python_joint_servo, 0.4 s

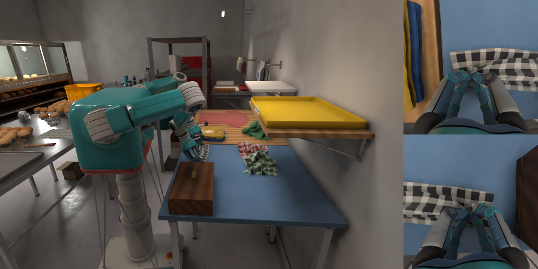R joints 111 6 -106 104 -103 66 90, 349 38 32, 38 -8 -92, -77 -58 -26, 0, tips 0 -8 123, 10 0 123, 0 4 124, -10 0 122. L joints 87 68 -108 135 -133 57 45, 388 241 32, 37 -7 -93, 52 -81 27, 6, tips 0 8 123, 7 0 123, 0 -11 123, -8 0 124. Torso joints 407. Base. Camera 327 -928 567, 6 92 -38, 100 -7 -2
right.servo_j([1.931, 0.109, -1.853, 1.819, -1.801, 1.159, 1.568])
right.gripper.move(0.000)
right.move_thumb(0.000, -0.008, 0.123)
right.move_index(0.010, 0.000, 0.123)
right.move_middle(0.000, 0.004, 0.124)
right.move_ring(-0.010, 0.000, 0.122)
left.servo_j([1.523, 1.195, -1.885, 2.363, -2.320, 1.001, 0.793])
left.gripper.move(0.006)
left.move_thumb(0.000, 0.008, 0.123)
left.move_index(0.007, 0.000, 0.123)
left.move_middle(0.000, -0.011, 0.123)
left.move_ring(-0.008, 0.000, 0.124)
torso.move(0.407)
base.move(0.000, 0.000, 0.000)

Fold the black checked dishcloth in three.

right.servo_j([1.859, 0.180, -1.820, 1.763, -1.690, 1.094, 1.385])
right.move_thumb(0.000, 0.022, 0.098)
right.move_index(-0.030, 0.000, 0.084)
right.move_middle(0.000, -0.034, 0.081)
right.move_ring(0.027, 0.000, 0.085)
left.servo_j([1.585, 1.138, -1.899, 2.220, -2.009, 0.953, 0.588])
left.gripper.move(0.000)
left.move_thumb(0.000, -0.023, 0.097)
left.move_index(-0.030, 0.000, 0.084)
left.move_middle(0.000, 0.029, 0.084)
left.move_ring(0.032, 0.000, 0.082)
